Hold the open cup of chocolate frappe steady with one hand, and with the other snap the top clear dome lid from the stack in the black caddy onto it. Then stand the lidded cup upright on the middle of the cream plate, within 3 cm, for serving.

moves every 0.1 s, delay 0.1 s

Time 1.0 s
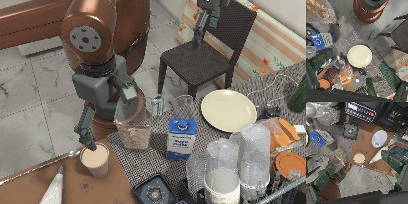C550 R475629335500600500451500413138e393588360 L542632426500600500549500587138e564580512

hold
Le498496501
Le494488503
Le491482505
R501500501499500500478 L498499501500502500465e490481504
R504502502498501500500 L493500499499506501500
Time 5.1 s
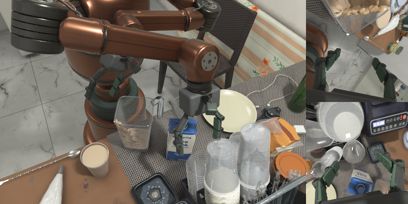C550 R533667345509594466411493456116e442578360 L450681405455584470436446445103e551642477

R503500501503500495500 L475541476470513487500
R502500502503500496500 L482535473470510483500
L488530471471507479500
L494525469472503477500e474519488
L498520469473500476500e471517486
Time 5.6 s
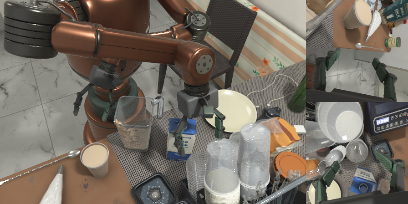C550 R535667345515594470410500456116e439579358 L440698394465574442416448484103e543654474

L502517468473498475500
L505514468474496474500
R500500500 L507511468475495474500
L507508470477494475500
L507506474480494478500
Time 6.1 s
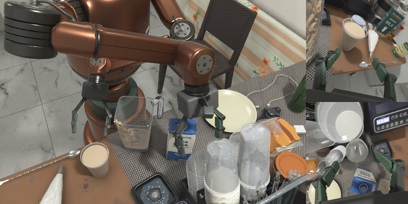C550 R534668345515594470410500456116e439579358 L441705379493554416402480496103e529659467

L506503480485495483500
L505502487490496489500
L503500494495498494500
L502500498
hold
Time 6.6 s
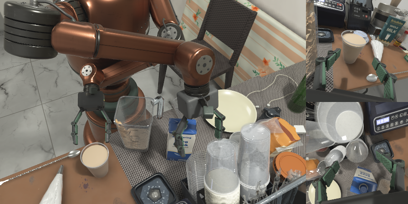C550 R534668345515594470410500456116e439579358 L443706372508538408400500492103e518660463

hold
R501504499 L502503494
R502509498 L504507488
R502514497e506502500 L506510481
R503516496 L508512478
R503516496 L509511475
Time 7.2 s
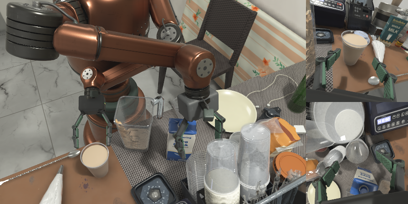C550 R535670345515594470410500456116e440580358 L444708370508538408400500491103e517660463

R503517495 L509511474
R503517495 L509509473
R503517495 L508508474500500500495
R502514496 L507506477
R502512497 L505504481
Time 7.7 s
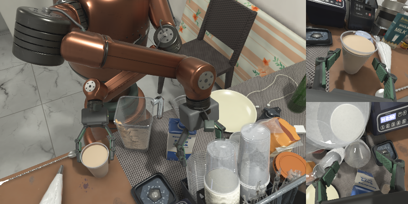C550 R536678342514594470410500456116e443583357 L448713357508538408400500491102e514661462

R501508498 L504502489
L501500495
hold
L500499500500500500476
hold
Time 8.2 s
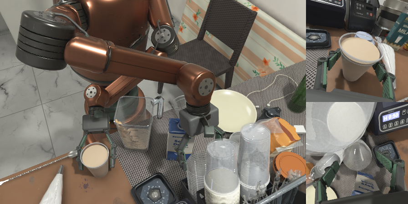C550 R537682341515594470410500456116e444585356 L449714351508538408400500491098e512661461

hold
L500500501
hold
hold
hold
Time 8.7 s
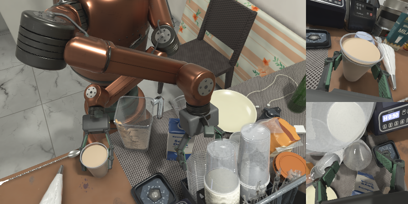C550 R537682341515594470410500456116e444585356 L449714351508538408400500491078e512661461

hold
R501504499
R502508498
R502512497
R502511497499500500492
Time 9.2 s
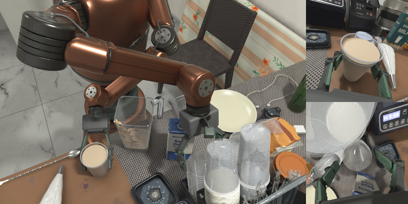C550 R537683341515594470410500456116e445585356 L449714352508538408400500491076e512661461

R501509497
R501506498
hold
hold
hold
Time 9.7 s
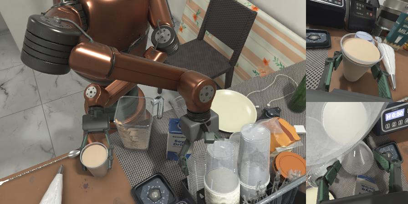C550 R538687340514594469410499456108e446587356 L449714352508538408400500491076e512661461

R500499501500500500487
hold
hold
hold
hold
hold
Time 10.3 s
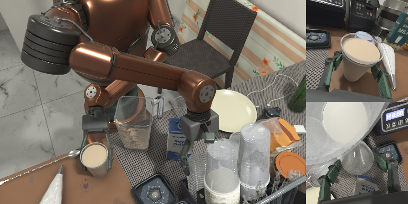C550 R538687340514594469410499456101e446587356 L449714352508538408400500491076e512661461

hold
hold
R499495502e499495502
R498486505e496491503
R495472509e490486504
R490459513e484483505
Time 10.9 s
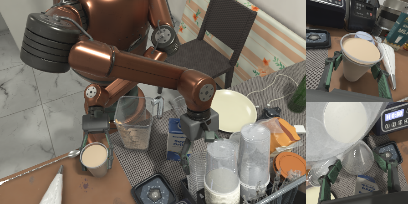C550 R538685340515594469410500456100e446585356 L449714352508538408400500491076e512661461

R480454514499502502500
R463459511497506505500
R448472506495510508500
R437486500494512510500
R432497496494514511500
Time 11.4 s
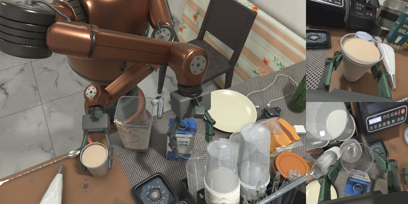C550 R529669345511594467409496459100e435579358 L449714352508538408400500491076e512661461

R430501495494514511500e467510495
R429503496496514510500e464514495
R429503498498513508500e457515497
R430505501502513505500
R431507505506512502500
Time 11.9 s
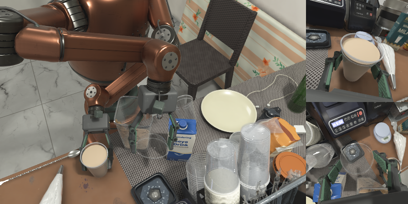C550 R496668343489591459404480481100e418583356 L449714352508538408400500491076e512661461

R432509509510511499500
R435510512514510495500
R439511515517509492500
R444513516519508491500e422557528
R451520516518507491500e435557531
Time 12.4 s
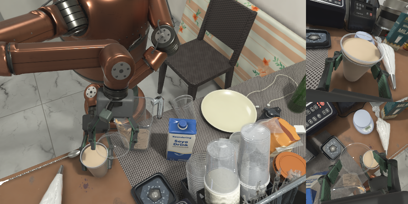C550 R467671347488596476401486493100e385600360 L449714352508538408400500491076e512661461

R459529514516505492500e446543533
R469536511513504493500e462526529
R479540507508503496500
R488538504504502498500e489497511
R495533502e496490504
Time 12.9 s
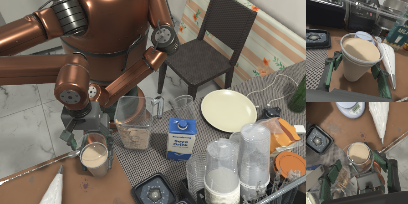C550 R450684352499600499400499499100e363617373 L449714352508538408400500491076e512661461

R498523501
R500512501
hold
hold
hold
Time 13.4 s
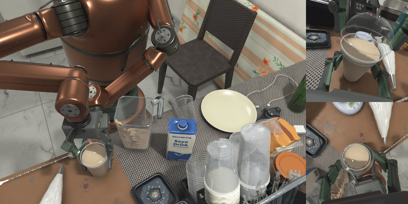C550 R448694353500600500400500500100e362614374 L449714352508538408400500491076e512661461

R501503501
R502506502e503493498
R502508502e505490497
R501507501e504490498
R500506501
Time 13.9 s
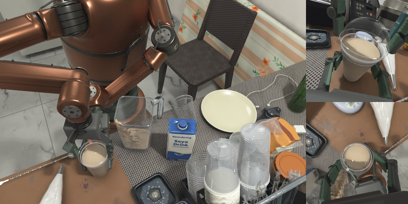C550 R449695353500600500400500500100e363612373 L449714352508538408400500491076e512661461

R500504500500500500510
R500502500500500500507
hold
hold
R500498500
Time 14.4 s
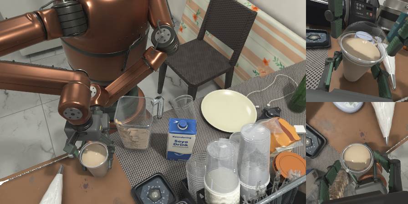C550 R449697353500600500400500500107e364610373 L449714352508538408400500491076e512661461

R500492501
R500487501
R500488501
hold
hold
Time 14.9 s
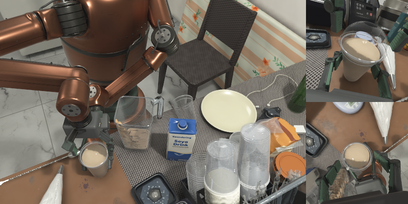C550 R449694354500600500400500500107e363611374 L449714352508538408400500491076e512661461

R501500500500500500485
hold
hold
hold
hold
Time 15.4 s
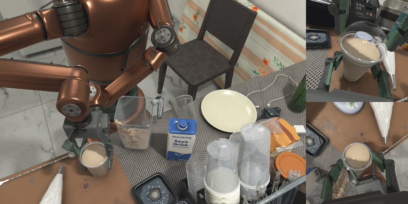C550 R449694353500600500400500500092e363611373 L449714352508538408400500491076e512661461

R500502500
R500505500500500500495
R500508501
R500509501
R500511501
R499514501
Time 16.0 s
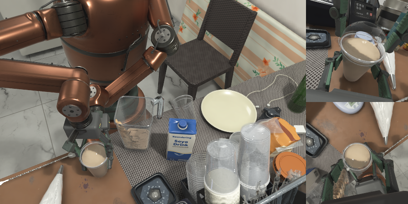C550 R449695353500600500400500500090e363610373 L449714352508538408400500491076e512661461

R499515501
hold
hold
hold
R499498500500500500512e497505502
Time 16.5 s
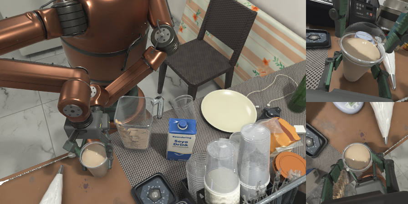C550 R449695353499600499400499500091e364610373 L449714352508538408400500491076e512661461

R499482500e495507504
R499464499e494508505
R496451496e493507506
R487454485e491508508
R477463471e489509510 L500498500
